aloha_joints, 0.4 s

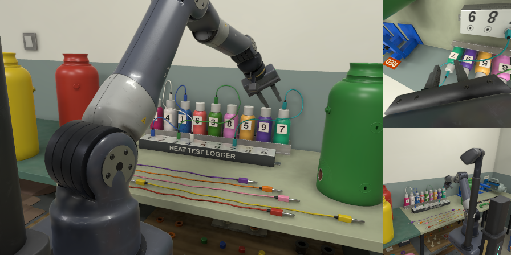R joints 14 45 57 -25 42 -16, 716 -233 224, 52 -42 -75, -9 84 -54, 36. Torso joints 432. Base. Camera -308 -289 375, 92 31 -25, 32 -95 2
[0.252, 0.778, 0.995, -0.430, 0.733, -0.281, 0.32, 0.432, 0.000, 0.000, 0.000]

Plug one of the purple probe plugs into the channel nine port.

[0.184, 0.684, 1.206, -0.661, 0.866, -0.441, 0.32, 0.432, 0.000, 0.000, 0.000]
